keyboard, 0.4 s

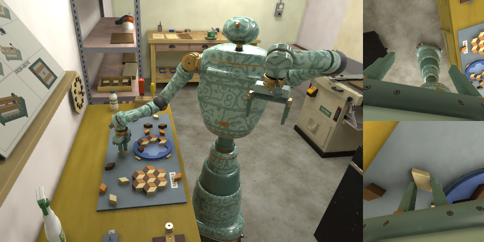R -299 890 1118, -1 100 0, 40 0 92, 29. L 311 433 757, 0 100 0, -92 0 39, 110. Base. Camera 935, 2 52 85, 100 -4 0

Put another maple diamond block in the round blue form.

R> d1 r20 x8
